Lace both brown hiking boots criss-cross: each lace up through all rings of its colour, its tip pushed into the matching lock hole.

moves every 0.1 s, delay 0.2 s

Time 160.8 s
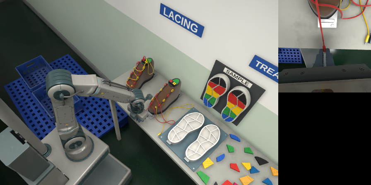C553 R502758387500600502568501427007e435647365

R504502504500500500510
R500499501501500499508
R501499502
R510499509500500500500
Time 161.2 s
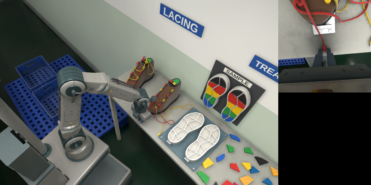C553 R505762390500600500566500424017e438648367

R518500516
R514503512
R505504504
hold
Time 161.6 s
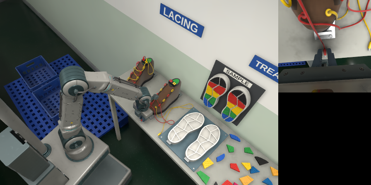C553 R510762394500600500566500425015e443649370

R500501500
hold
hold
R500500500500500500485
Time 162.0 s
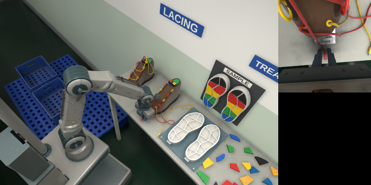C553 R510763395500600500566500425015e443650371

hold
R500500499
hold
hold
hold
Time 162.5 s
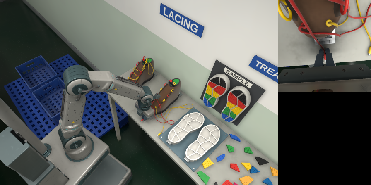C553 R510763394500600500566500425007e443650371

R499487500502502498500
R500471500505504496500
R502454499508508494500
R506444499510511492500
R509438498510512491500
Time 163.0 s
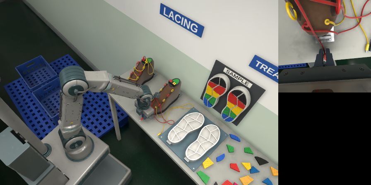C553 R510754394504600505562501422007e435647365

R514437497509511490500
R520440496508511488500
R525442495507510487500
R529444495506509486500
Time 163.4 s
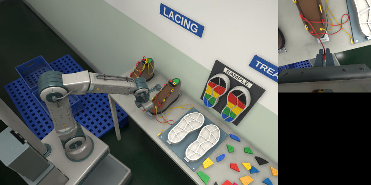C553 R515728393520597516549504413007e421645357

R532445494506508485500
R534446494507508485500
R534446493508508485500
R534447493508507485500
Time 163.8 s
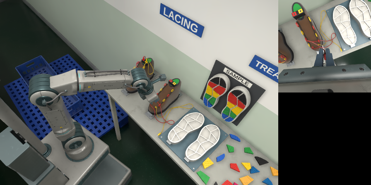C553 R528704391542588521537504407007e417645354

R533446493508507484500
R534445493508507484500
R534446494508506485500
R534446494509505485500
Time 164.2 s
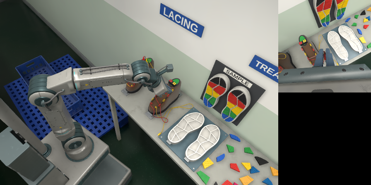C553 R542681387563574524528507404007e419645355

R534446494509505485500
R534446493509505485500
R534446494509504485500
R534446493510504485500
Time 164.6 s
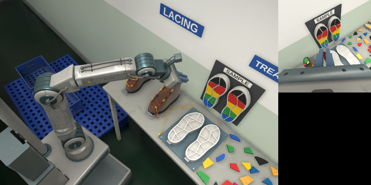C553 R557657384579555526523513404007e425645357

R533447493510503485500
R528455495508502487500
R522467496507502490500
R512489499507502497500
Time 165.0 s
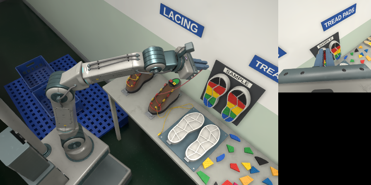C553 R571635381590534528522521405007e436647361

R505510502508502503500
R499534505512503510500
R495551507516504515500
R493560508519505518500
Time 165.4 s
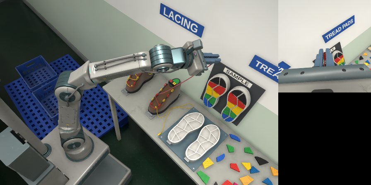C553 R575633381592529528519532407007e438647361

R491563508520506520500
R490564508519507521500
R489563509518508521500
R487562509518509521500
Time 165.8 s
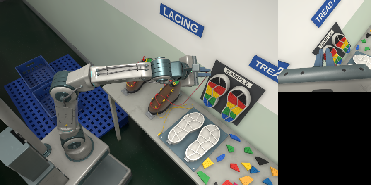C553 R572659384585543531499560420007e434646361

R486562509518510521500
R485562509517511521500
R485561510516512521500
R485561510515511521500
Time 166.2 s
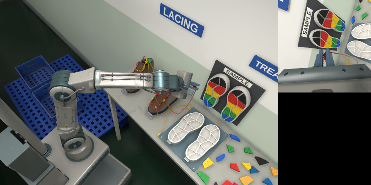C553 R567686388574558534469574441007e434647361

R485561510515511521500
R483560511514510521500
R482556513512508519500
R481545516508504513500
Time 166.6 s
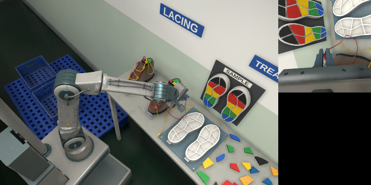C553 R560712393561570538438571467007e439648364

R480533519504500506500
R480521520501498502500
R483514518500498500500
R490508511
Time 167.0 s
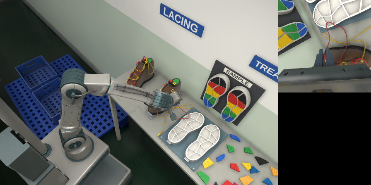C553 R552730400551575543426563477007e441648366

R497503503500499500500
R500500500
hold
hold
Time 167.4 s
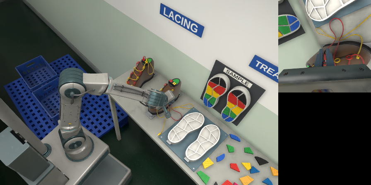C553 R548733404550575543427563475007e440648366

hold
hold
R500500501
R499501502
